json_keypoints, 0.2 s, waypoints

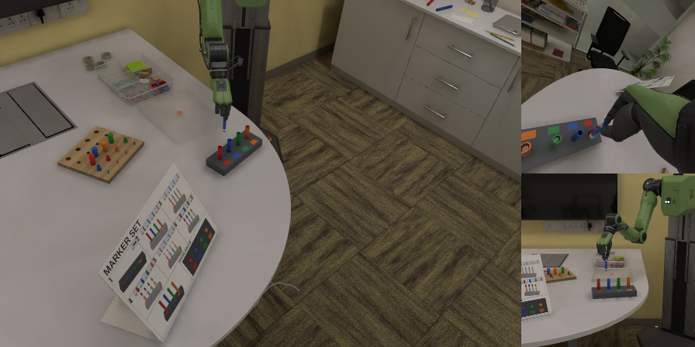R 607 -133 207, 0 0 -100, 100 7 0, 0, tips 15 37 124, 16 58 125, 7 45 63, -10 43 56. Base. Camera 1941 -255 1247, -70 15 -70, 12 99 8
{"arm": {"points": [607.0, -132.5, 326.9, 596.8, -133.6, 206.9, 616.8, -132.2, 206.8], "thumb": [15.1, 37.5, 124.3], "index": [15.8, 58.4, 125.2], "middle": [6.7, 45.1, 62.7], "ring": [-9.9, 43.2, 55.7]}, "base": [0.0, 0.0, 0.000]}

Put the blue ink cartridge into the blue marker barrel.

{"arm": {"points": [612.3, -110.5, 316.8, 602.1, -112.3, 196.8, 622.3, -109.6, 196.8], "thumb": [16.8, 50.5, 119.9], "index": [17.7, 46.4, 120.6], "middle": [6.6, 45.1, 62.5], "ring": [-9.9, 43.3, 55.7]}, "base": [0.1, 0.0, 0.000]}
